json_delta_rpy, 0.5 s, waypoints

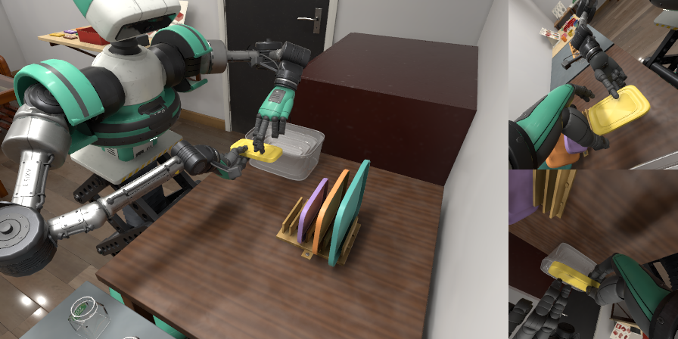R 349 78 956, 2 100 7, -2 7 -100, 0, tips 15 38 124, 23 51 125, 6 52 124, -10 43 56, -22 42 51. L 406 109 997, 0 0 -100, 1 100 0, 88, tips 15 5 124, 23 -98 126, 6 -99 126, -9 -40 66, -22 -39 59. Base. Camera 740 -557 1427, -40 71 -58, 87 49 0

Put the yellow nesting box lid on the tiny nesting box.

{"right": {"position": {"x": 0.1, "y": -0.2, "z": 0.0}, "thumb": {"thumb_x": 2.6, "thumb_y": 17.8, "thumb_z": -7.6}, "index": {"index_x": -1.7, "index_y": -8.0, "index_z": -3.3}, "middle": {"middle_x": -0.2, "middle_y": -4.8, "middle_z": -2.2}, "ring": {"ring_x": -0.2, "ring_y": -0.1, "ring_z": -0.1}, "little": {"little_x": 0.7, "little_y": -0.9, "little_z": 0.5}}, "left": {"position": {"x": 0.2, "y": -4.7, "z": -28.7}, "rotation": {"roll": -2.6, "pitch": -2.1, "yaw": -1.3}, "thumb": {"thumb_x": -0.1, "thumb_y": 0.1, "thumb_z": -0.1}, "index": {"index_x": 0.0, "index_y": -0.2, "index_z": 0.6}, "middle": {"middle_x": 0.0, "middle_y": -0.2, "middle_z": 0.0}, "ring": {"ring_x": 0.0, "ring_y": 0.0, "ring_z": 0.1}, "little": {"little_x": 0.3, "little_y": 0.5, "little_z": 0.0}}, "base": {"forward": -0.1, "left": -0.1, "turn_left": 0.0}}
